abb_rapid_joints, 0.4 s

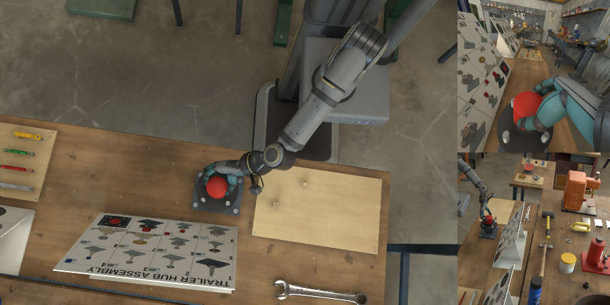R joints 23 16 -10 104 121 -37 -42, 456 -351 129, 53 -26 -81, -43 -90 0, 50, tips 13 8 104, 20 71 105, 4 71 105. Torso joints 503. Base. Camera 606 -317 1172, -23 -1 -97, -8 100 1
MoveAbsJ [23.0,15.8,-9.6,104.2,121.3,-37.0,-41.7], vmax, fine, tool0;
g_MoveTo 49.9;
Set_thumb [12.5,8.2,104.2];
Set_index [19.8,70.8,105.4];
Set_middle [4.0,70.6,104.9];
Set_torso [503.2];
Set_base [0.0,0.0,0.0];

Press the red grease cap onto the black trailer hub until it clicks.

MoveAbsJ [22.9,15.6,-9.6,104.2,121.1,-37.1,-41.7], vmax, fine, tool0;
g_MoveTo 53.8;
Set_thumb [12.3,5.8,104.3];
Set_index [19.6,73.2,105.4];
Set_middle [4.1,73.0,104.9];
